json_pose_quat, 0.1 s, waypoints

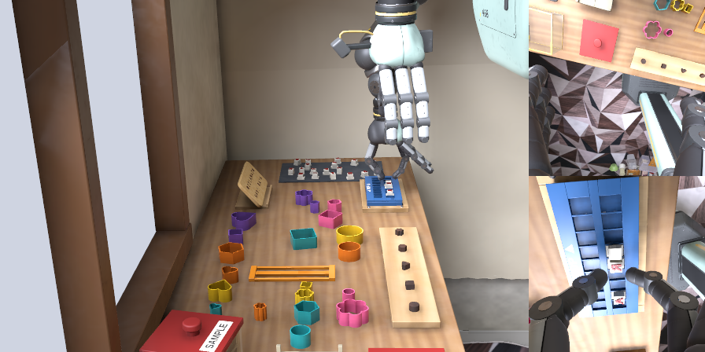R 260 -353 65, -5 0 -100, -99 16 5, 17, tips 0 -19 145, 23 101 130, 0 16 146, -23 102 130. L 417 357 409, 0 0 -100, 0 -100 0, 126, tips 0 76 145, 23 -74 147, 0 -74 147, -23 -74 147. Base. Camera 688 1465 726, -6 -94 -33, -100 8 -5
{"right": {"position": [0.260, -0.353, 0.065], "rotation": [0.020, 0.647, -0.762, -0.017], "gripper": 0.017, "thumb": [0.000, -0.019, 0.145], "index": [0.023, 0.101, 0.130], "middle": [0.000, 0.016, 0.146], "ring": [-0.023, 0.102, 0.130]}, "left": {"position": [0.417, 0.357, 0.409], "rotation": [0.000, 1.000, 0.000, -0.001], "gripper": 0.126, "thumb": [0.000, 0.076, 0.145], "index": [0.023, -0.074, 0.147], "middle": [0.000, -0.074, 0.147], "ring": [-0.023, -0.074, 0.147]}, "base": [0.000, 0.000, 0.000]}

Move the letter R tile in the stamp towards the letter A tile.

{"right": {"position": [0.260, -0.351, 0.060], "rotation": [0.010, 0.627, -0.779, -0.006], "gripper": 0.018, "index": [0.023, 0.102, 0.130], "middle": [0.000, 0.017, 0.146], "ring": [-0.023, 0.102, 0.129]}, "left": {"rotation": [0.000, 1.000, 0.000, 0.000]}}
